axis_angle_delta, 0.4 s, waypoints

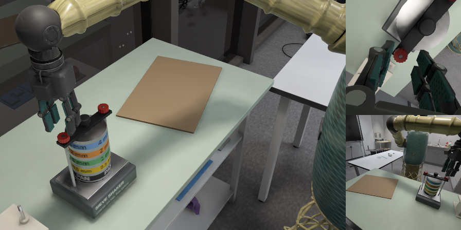R 753 262 288, -1 -1 -100, -99 -15 1, 40. Base. Camera 274 795 860, 28 -72 -64, -93 -37 1

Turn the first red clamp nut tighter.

position: 0.1 0.6 -1.3; rotation: 0.04 -0.01 1.00 12.2
base: 0.0 0.0 0.0
